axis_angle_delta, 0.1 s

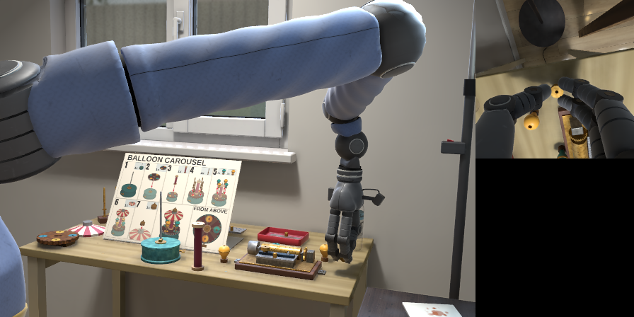R 848 -489 46, 1 1 -100, -99 14 -1, 9, tips 0 -17 176, 15 14 177, -15 16 178. Camera -418 -803 446, 89 43 -14, 43 -90 2

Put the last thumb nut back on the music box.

position: -0.1 0.0 2.1; rotation: 0.02 0.02 1.00 2.5; gripper: 0.0; thumb: 0.0 0.8 -0.3; index: 0.0 -0.5 -0.2; middle: 0.0 -0.6 -0.2
